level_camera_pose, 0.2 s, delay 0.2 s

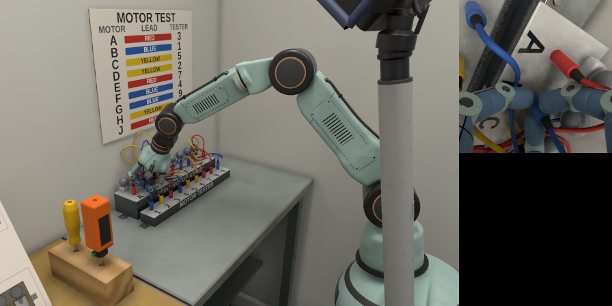R -242 510 996, -38 90 22, -76 -44 47, 9, tips 0 -11 141, 11 6 132, -12 6 132. Base. Camera 587, 1 37 93, 100 -3 0
R439627499462590522424456547009t500500500i500500500m500500500 B500500500

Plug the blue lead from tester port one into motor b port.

R439629499470594518420465549021t500491489i505504501m496503501
